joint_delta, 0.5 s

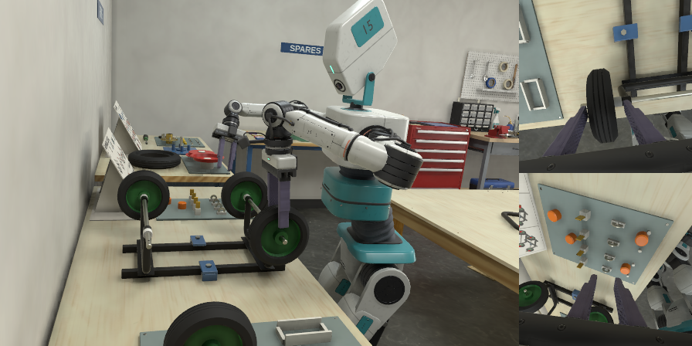R joints 100 69 -99 91 125 -74 -91, 483 -287 158, 8 56 -82, -94 -23 -25, 34. L joints 96 80 -80 115 102 -108 50, 346 385 179, -9 0 -100, 21 -98 -1, 70. Torso joints 351. Base. Camera 493 1462 533, -8 -97 -22, -99 7 8

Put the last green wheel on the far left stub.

L521485522477521463503500 B500500500
